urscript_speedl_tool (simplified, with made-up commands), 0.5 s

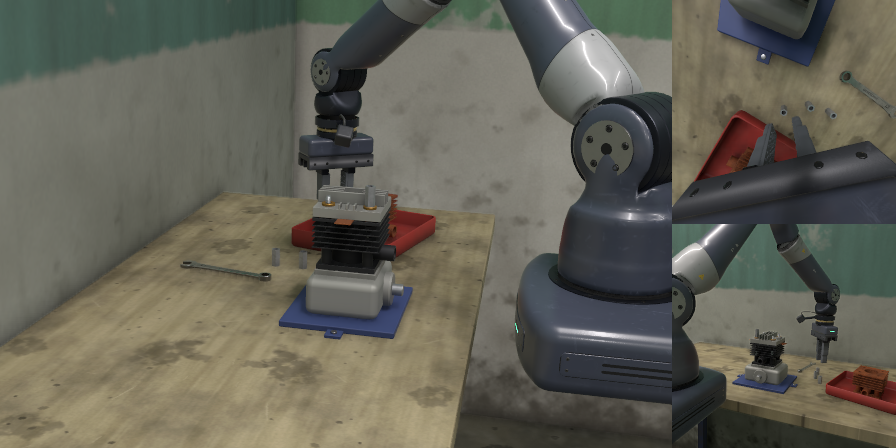R 8 382 1418, 0 100 0, -91 0 -41, 26. Base. Camera 1238, 1 27 96, 100 -3 0

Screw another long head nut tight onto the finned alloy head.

speedl(in_tool([-0.001, -0.002, 0.067, 0.00, 0.00, -0.50]), a=5)
rq_move(195)
set_base([0.000, 0.000, 0.000])
